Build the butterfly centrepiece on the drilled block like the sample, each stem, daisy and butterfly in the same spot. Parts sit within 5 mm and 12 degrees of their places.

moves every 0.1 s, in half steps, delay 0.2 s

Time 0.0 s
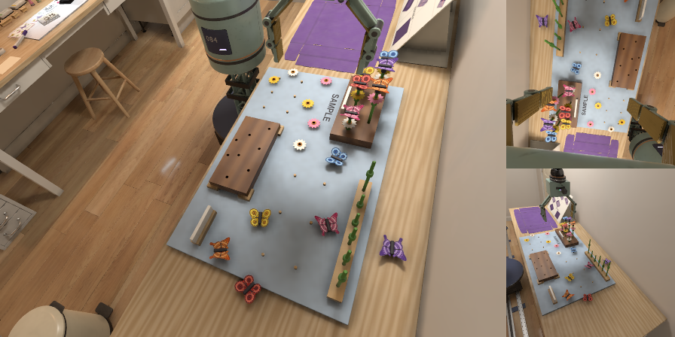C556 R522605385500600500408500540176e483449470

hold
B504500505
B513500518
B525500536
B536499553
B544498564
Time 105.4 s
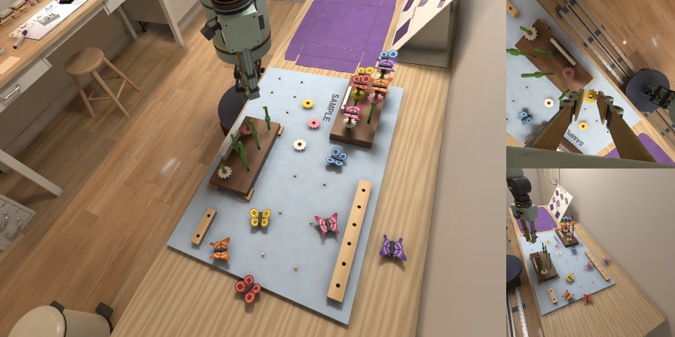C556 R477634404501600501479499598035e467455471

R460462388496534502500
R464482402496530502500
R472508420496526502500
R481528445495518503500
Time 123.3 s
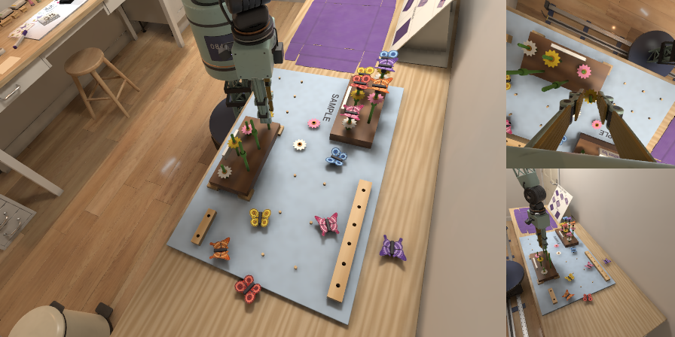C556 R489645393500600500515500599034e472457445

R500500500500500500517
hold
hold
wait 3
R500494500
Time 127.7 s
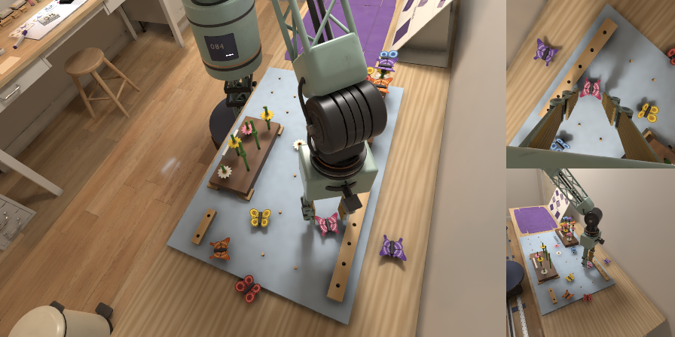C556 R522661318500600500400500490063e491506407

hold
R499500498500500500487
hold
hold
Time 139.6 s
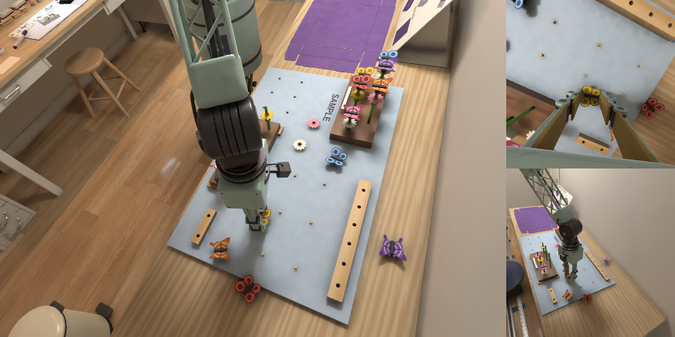C556 R480663320499600500490500401046e466498406

R499464503500502500500
R498438519500516500500
R495420538500532500500
R494400559500546500500
R492388569502552499500
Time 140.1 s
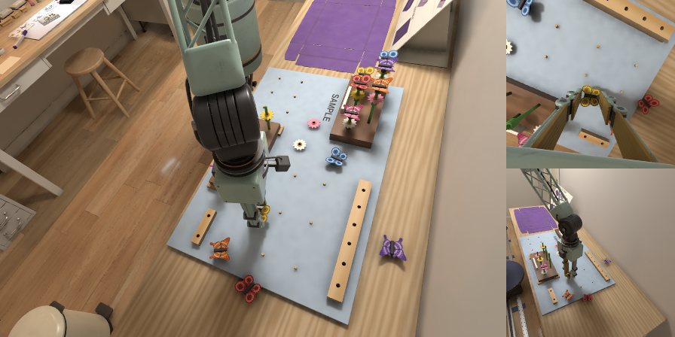C556 R480654323500600500482500402046e465489412

R494388572504556498500
R494394572504556500500
R493414575504560500500
R494438577504562500500
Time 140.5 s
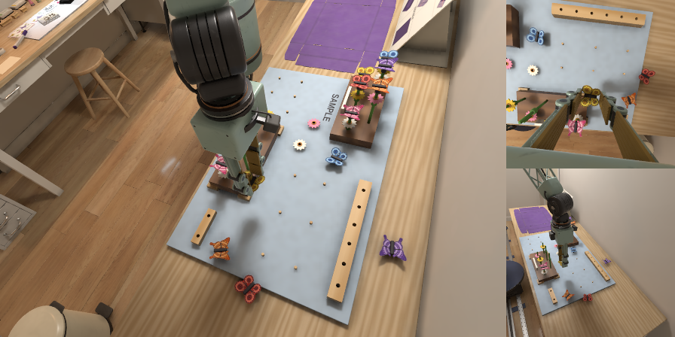C556 R478632337500600498447498415046e463468429

R493464584506566499500
R493480589506570499500
R491494589504572500500
R490502592504572500500
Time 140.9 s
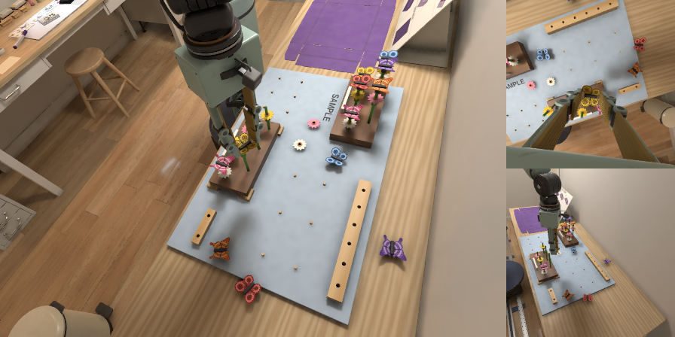C556 R477620353500600498415499448046e461456443

R492508591504570500500
R492510591504570500500
R493514589504570500500
R493522584504566500500
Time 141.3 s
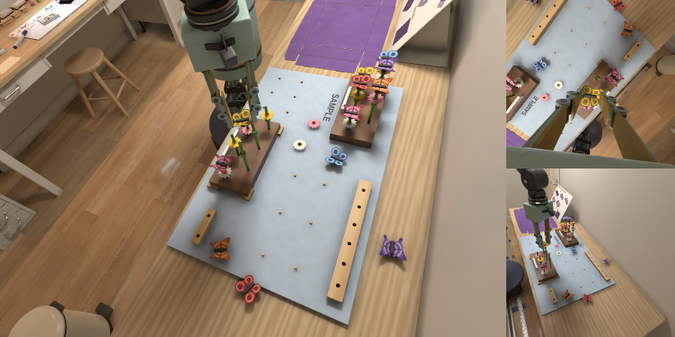C556 R475621372500600498400500497046e460449454

R493544562504548500500
R495566536504528500500
R498570514504512500500
R500554504
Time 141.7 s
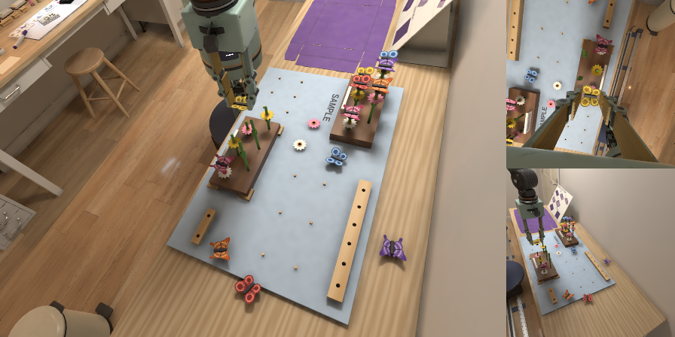C556 R474627387500600498407501537046e461448455

R499532503
R500520500500500500500
R500508500
hold
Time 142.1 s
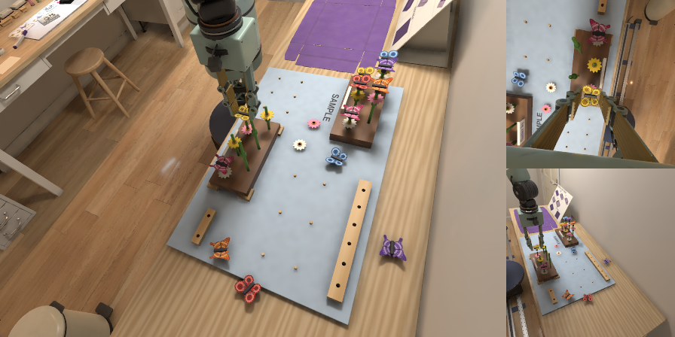C556 R473638388500600500408500540046e462452448

hold
hold
hold
hold
hold
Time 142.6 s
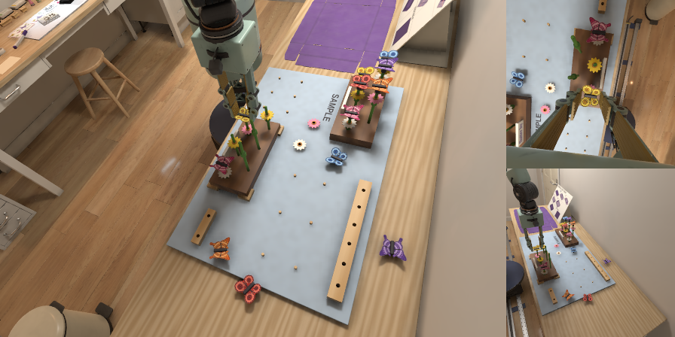C556 R473638388500600500408500540046e462453448

R500502500
R498504501
R498508501
R500510500
R501510502
R501510502
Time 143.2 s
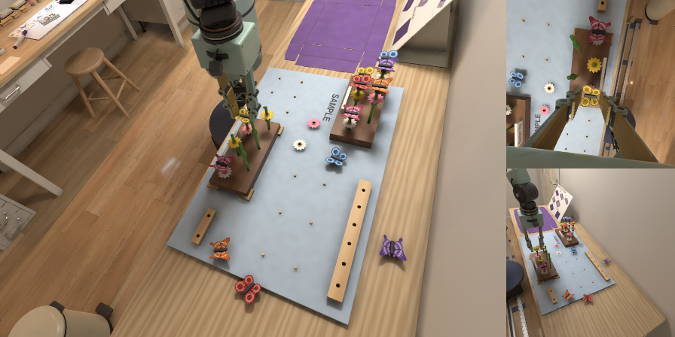C556 R473640388500600500408500540046e462453447

R500508500
R499510498
R500510500
R500510500
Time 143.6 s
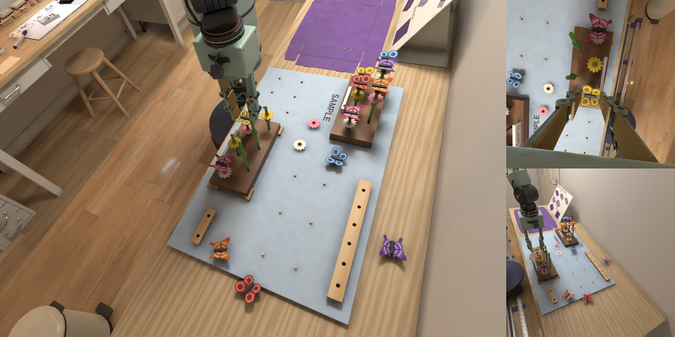C556 R473642389500600500408500540046e462454446

R500508500
hold
R500500500
hold
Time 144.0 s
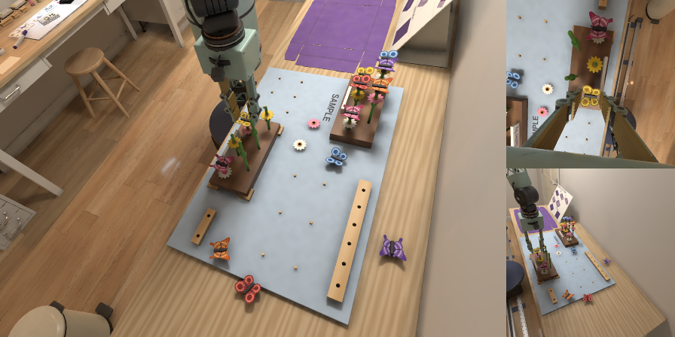C556 R473643389500600500408500540046e462455445

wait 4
R500500500500500500513
hold
hold
hold
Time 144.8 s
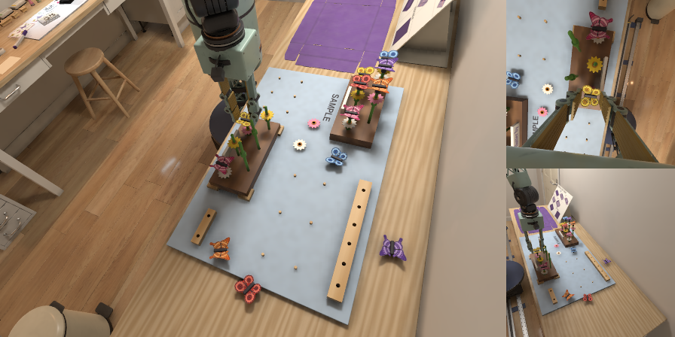C556 R473643388500600500408500540046e462455445

R500498500
R500484500
R503466501500498500492
R513446503500494500500
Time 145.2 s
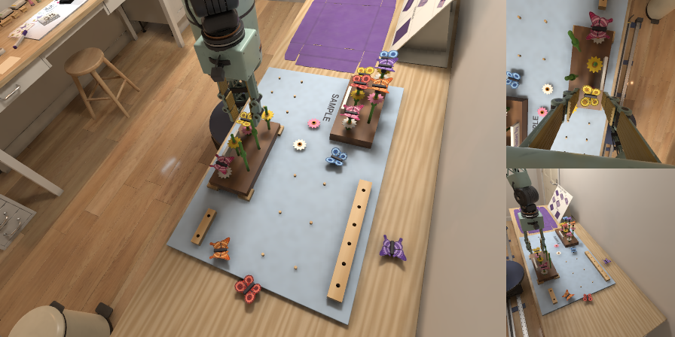C556 R473643389500600500408500540059e462455446

R530440507500486500500
R559458511500472500500
R586482515502460499500
R610502519502450499500
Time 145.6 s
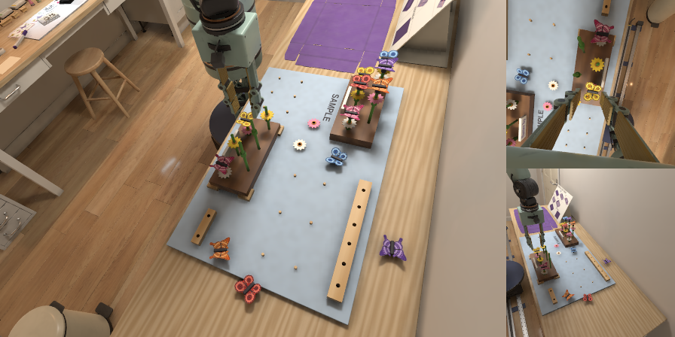C556 R476633389500600500407500536051e463450453

R616510523502444499500
R607522523500448500500
R591540517501456497500
R581566515500462496500
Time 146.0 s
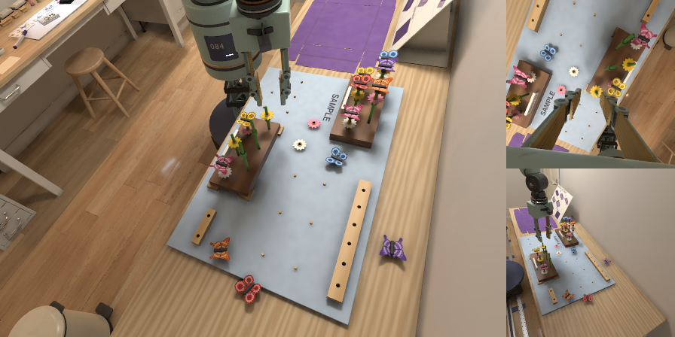C556 R500632394499600500400499498051e478451456

R576588514502464495500
R572594514500468496500
R561582510500472496500
R542564508498482496500
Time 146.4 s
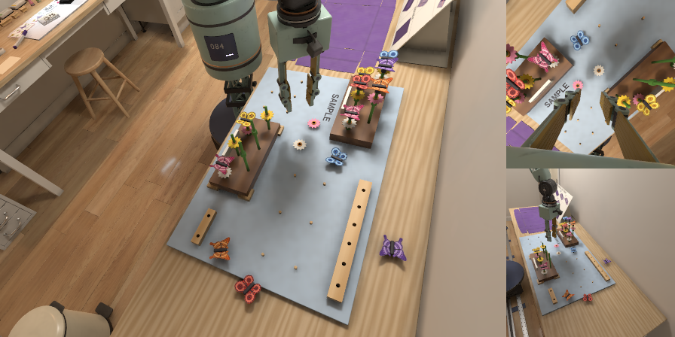C556 R516646397499600500404499470051e493461448

R522548505498490496500
R506530504
R500518500
R499508498501500497500
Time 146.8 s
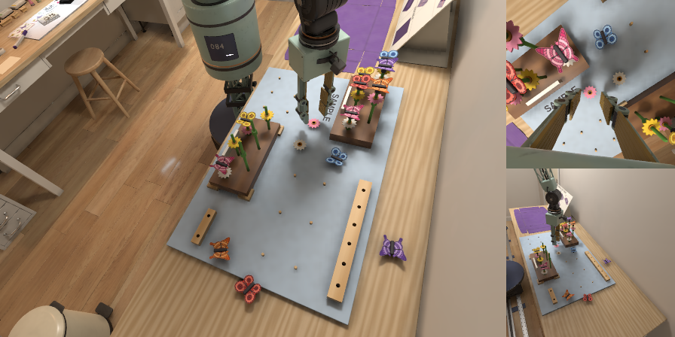C556 R524658398499600500409499459051e499467443

hold
R500500500
hold
hold
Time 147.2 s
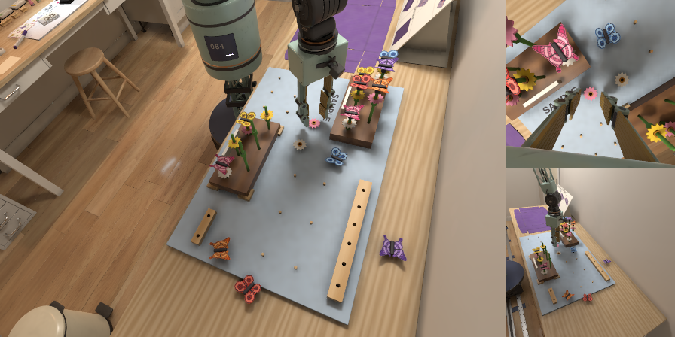C556 R524660398500600500409500459051e499469442

R500502500
R500508500
R500514500
R500516500
R500516500
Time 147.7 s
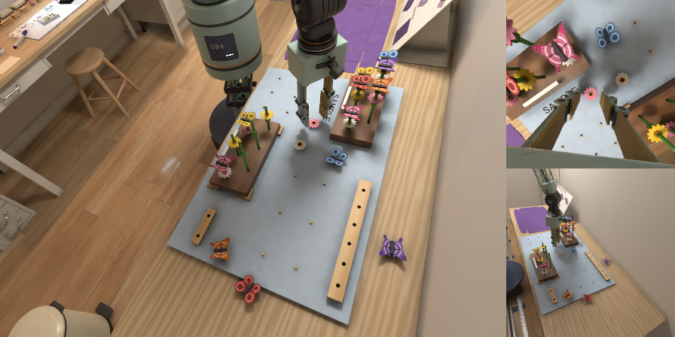C556 R524661398500600500409500459051e500470441

R500516500
R500516500
R500512500
R500506500
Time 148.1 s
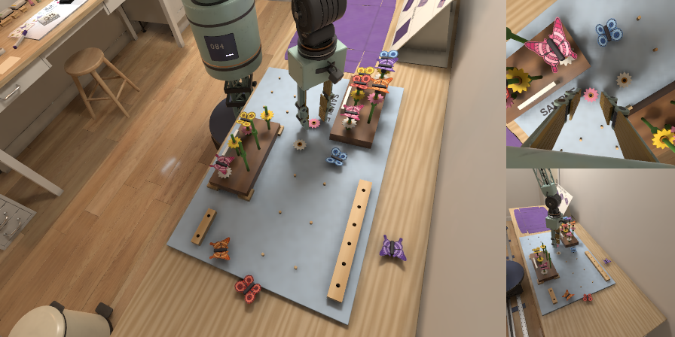C556 R524665398500600500409500459051e501472439

R500502500
R500500500500500500481
hold
hold
hold
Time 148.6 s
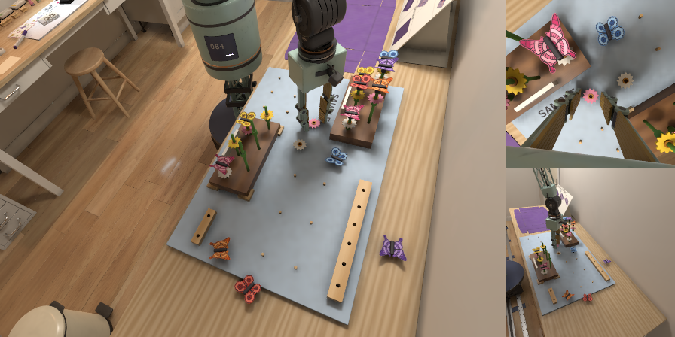C556 R524666398500600500409500459051e501473438

hold
hold
hold
hold
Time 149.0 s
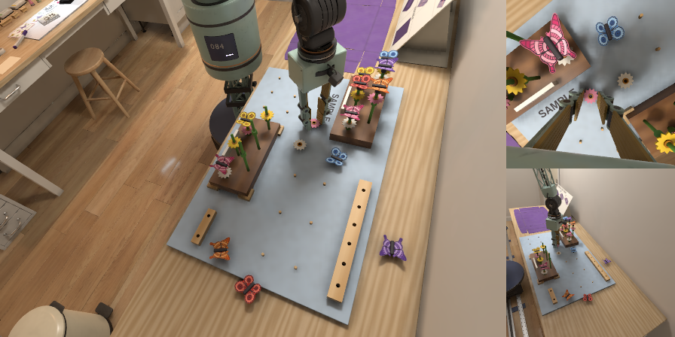C556 R524666398500600500409500459035e501473438

R500486500500500500497
R496470497
R485448487
R469434473
R448420459500502500500
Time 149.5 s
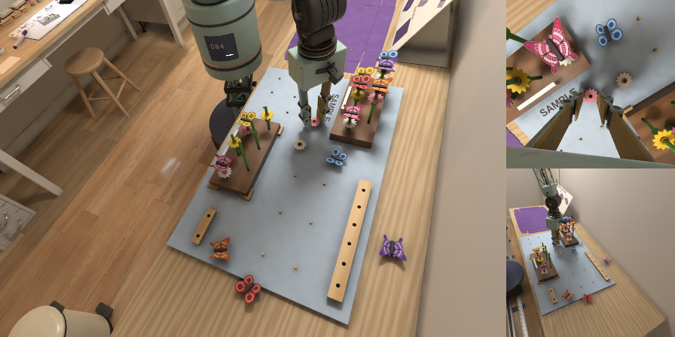C556 R523662398500600500409500459035e498469441

R435414445
R428412440501502502500
R427412438501502502500
R425412439
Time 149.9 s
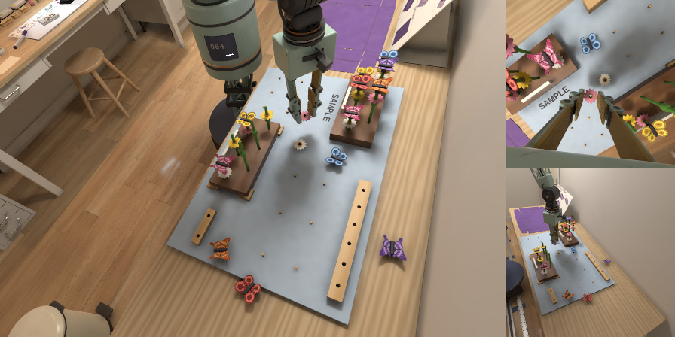C556 R512645389501600500408501460035e484459446

R425416439499504503500
R427426438
R425440439
R420450433500502504500
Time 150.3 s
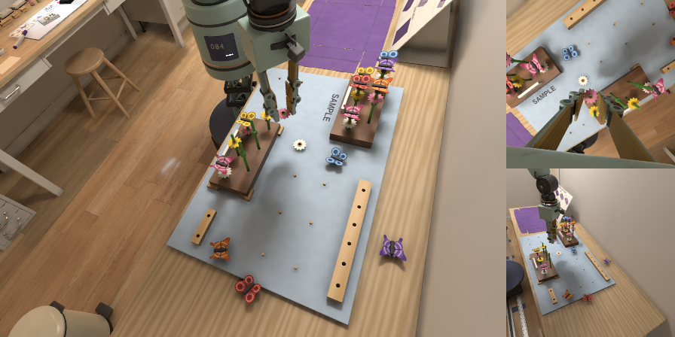C556 R499629378502600500408501461035e474454450

R417458432
R426482436499502503500
R438508448499502503500
R458530465
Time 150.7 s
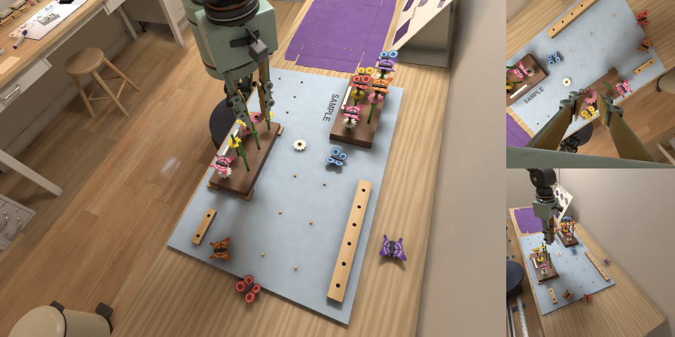C556 R481616363501600500407501463035e462453447

R477536480
R491530491
R498520496
R501510502
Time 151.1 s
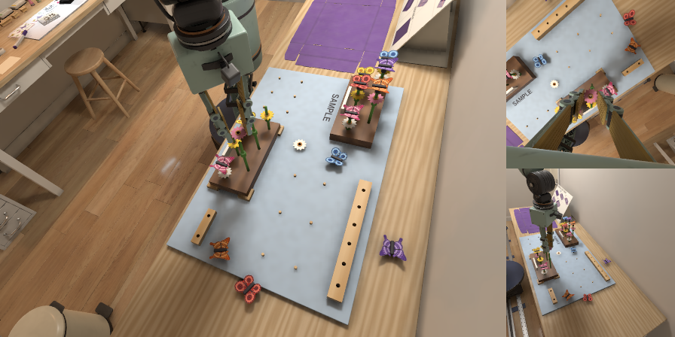C556 R473622356501600501407501463035e459458441

R500504500
hold
hold
hold
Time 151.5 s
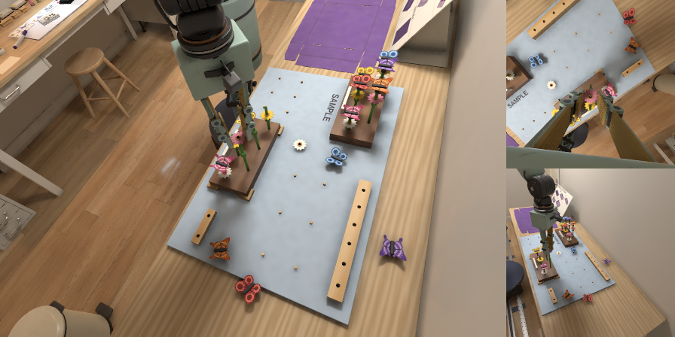C556 R473624356500600500407500463035e460458441

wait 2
R500502500
R501504502
R501508502
R500510500
R500512500
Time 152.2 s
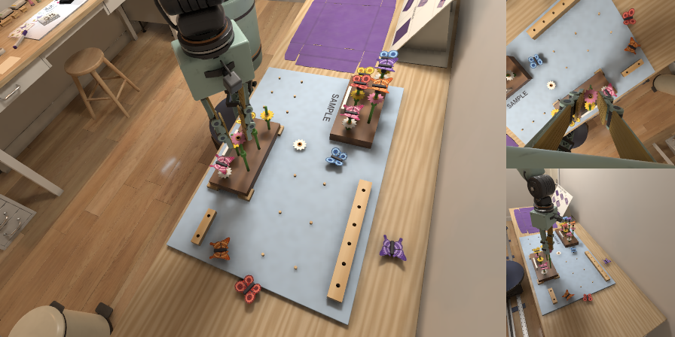C556 R473624356500600500407500463035e460458440

R500512500
R500510500
R500510500
R500512500
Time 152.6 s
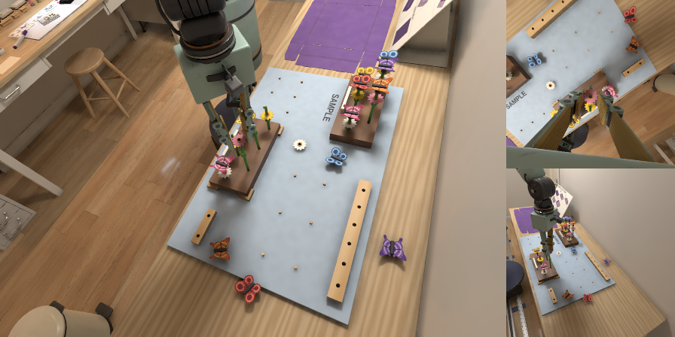C556 R473627356500600500407500463035e460459439

R500512500
R500512500
R500510500
R500512500
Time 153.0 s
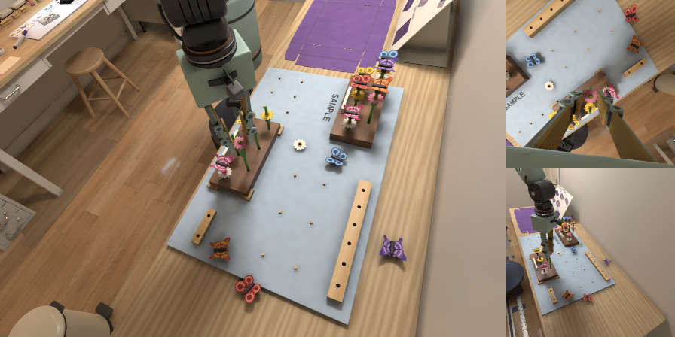C556 R473629356500600500407500463035e460460438

R500512500
R500512500
R500512500
R500512500
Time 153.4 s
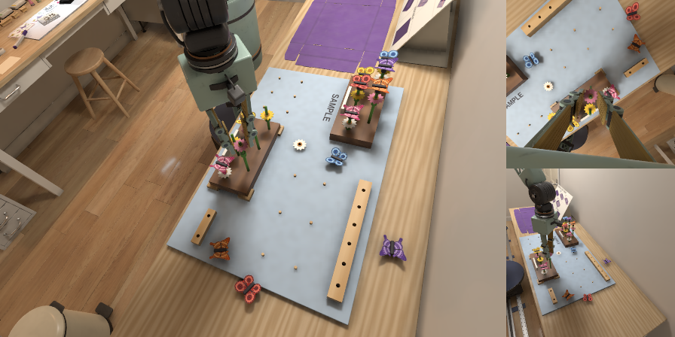C556 R473631356500600500407500463035e460462436

R500512500
R500512500
R500512500
R500510500
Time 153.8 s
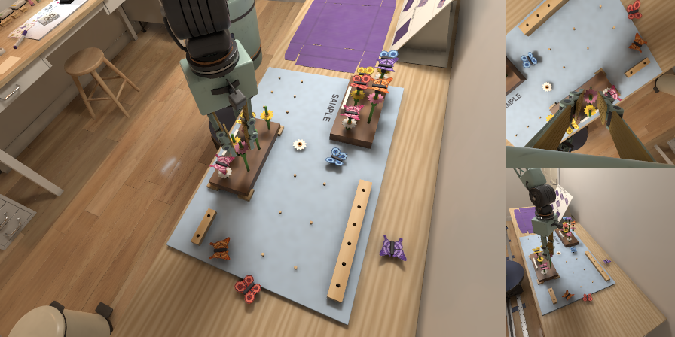C556 R473634356500600500407500463035e461463435

R500510500
R500508500
hold
R500500500
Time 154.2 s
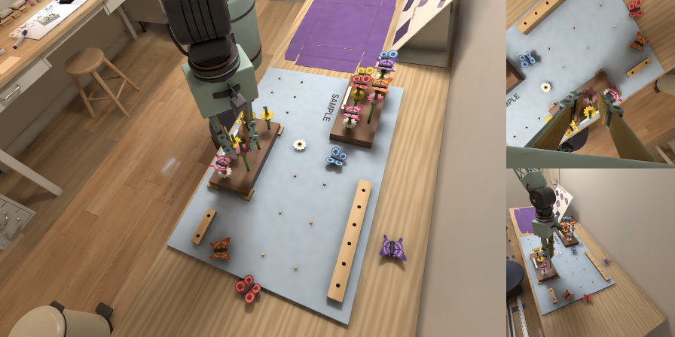C556 R473636356500600500407500463035e461464434

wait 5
R500500500500500500517
hold
hold
hold
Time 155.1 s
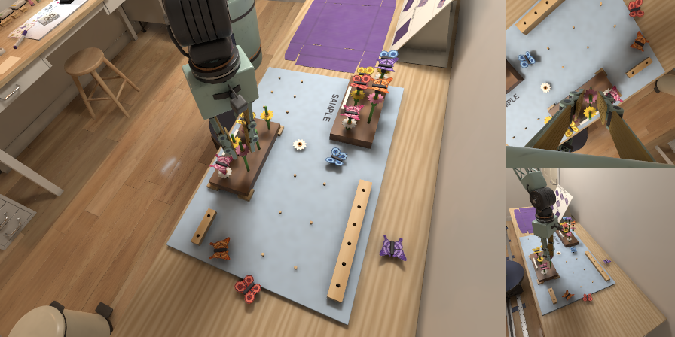C556 R473636356500600500407500463035e461464434

hold
hold
R500498500
R500488500
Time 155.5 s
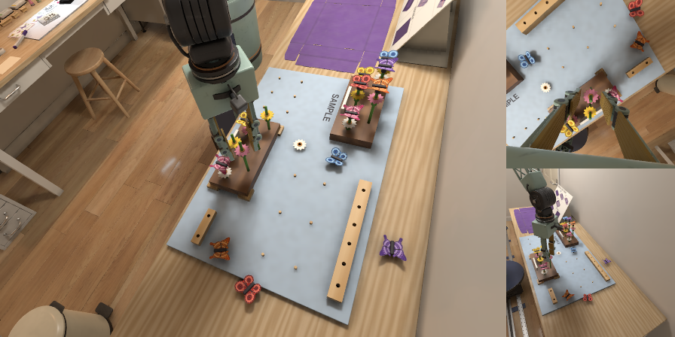C556 R473636356500600500407500463052e461464434

R500472500
R506450504
R513436509
R535446521500502500500
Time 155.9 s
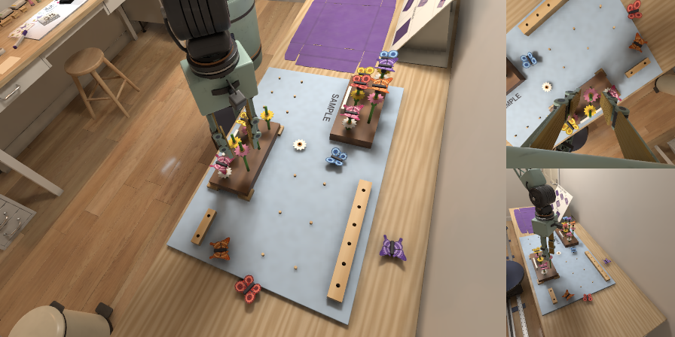C556 R473631356500600500407500463052e460461437

R556468532
R571504540502504499500
R572528542
R571560543502502499500
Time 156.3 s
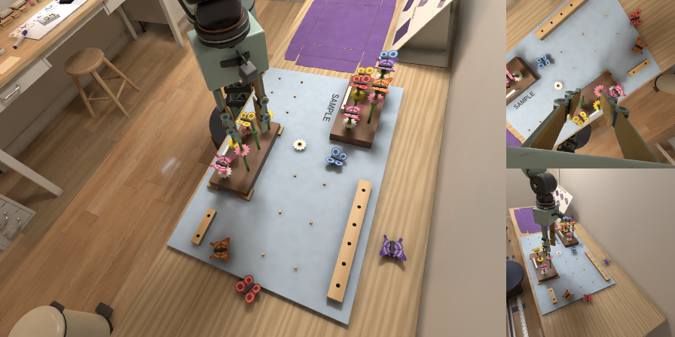C556 R483624362500600499406499465052e465456444

R571582540502502499500
R571596540
R571598540499502498500
R566588539499502498500
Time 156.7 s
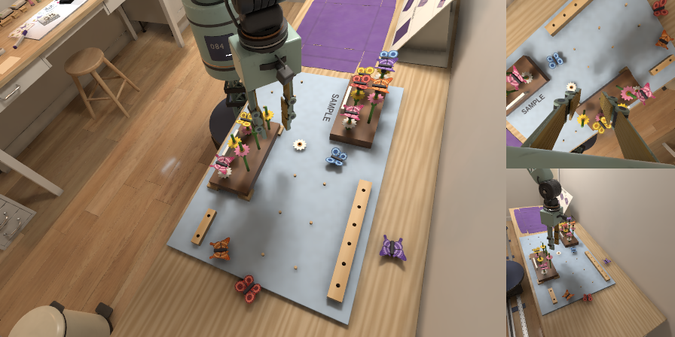C556 R498639371499600500406499466052e477462440

R557576534
R538562523501502497500
R520546513
R508530503
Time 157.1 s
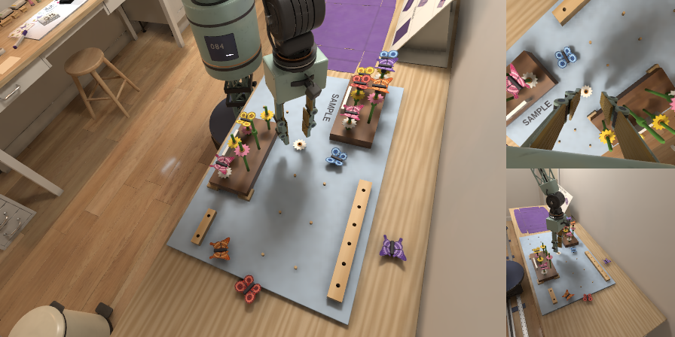C556 R510656378498600500405498468052e488470435

R503518501
R500510500
hold
hold
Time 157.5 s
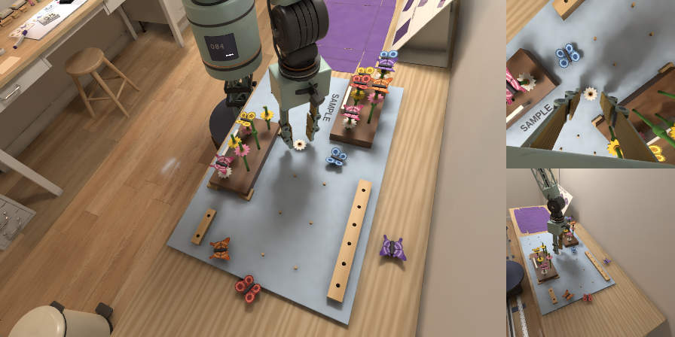C556 R511660378499600500405499468052e489473432

hold
hold
R500506500
R501512502
R501518502
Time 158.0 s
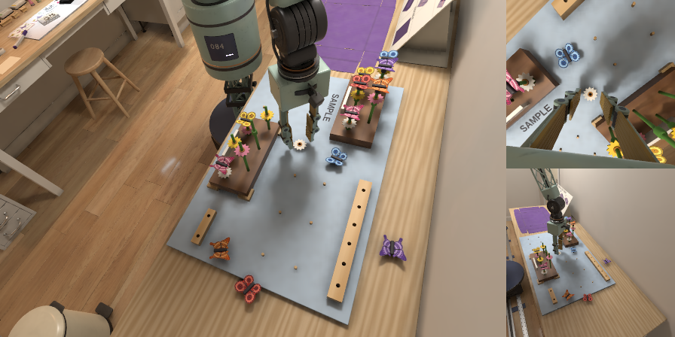C556 R511661378500600500405500468052e489473432

R501516502
R500516500
R500514500
R500512500
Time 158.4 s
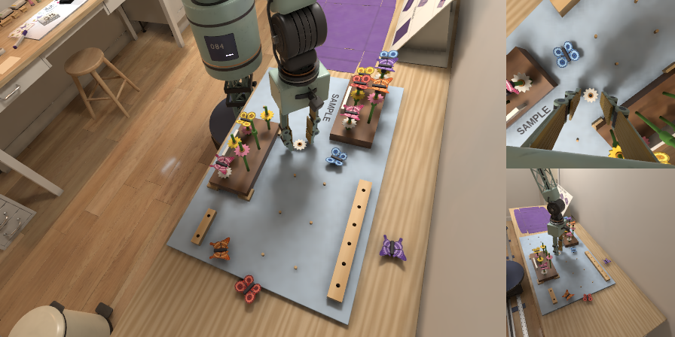C556 R511664378500600500405500468052e490476430

R500506500
R500502500
R500500500499500498481
hold
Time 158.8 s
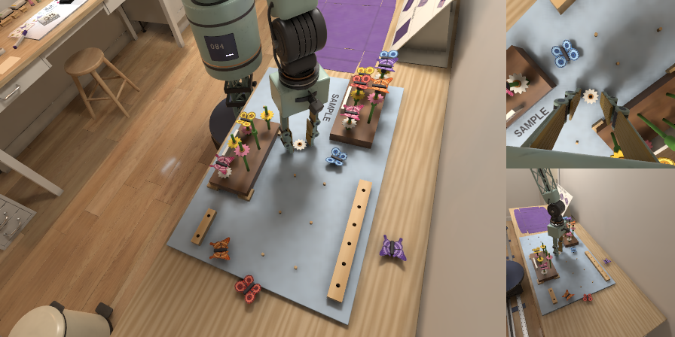C556 R511666378500600500405500468052e490477429

hold
hold
hold
hold
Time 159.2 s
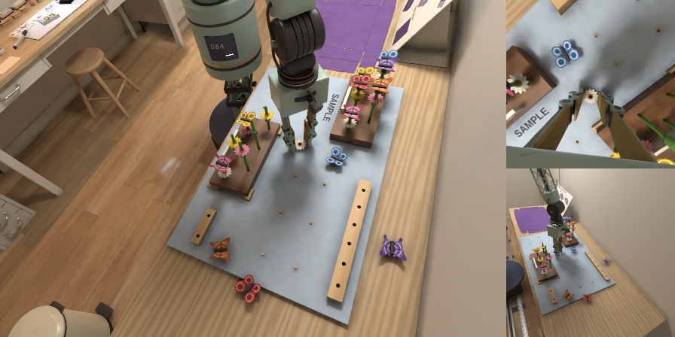C556 R511666378500600500405500468036e490477429

R500500500500500500496
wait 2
R500484500
R497466499
R484436499
